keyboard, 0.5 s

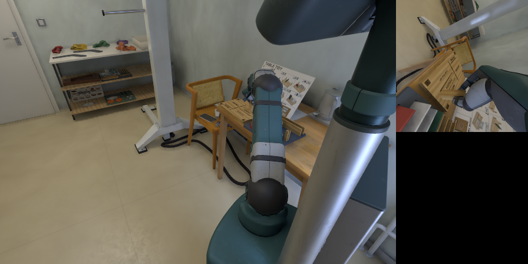R 309 578 1169, 43 88 21, -39 -3 92, 4, tips 16 34 124, 16 61 125, 7 45 63. Base. Camera 1475, -1 56 83, 100 2 0

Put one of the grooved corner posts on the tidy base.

> a29 w20 q2 x4
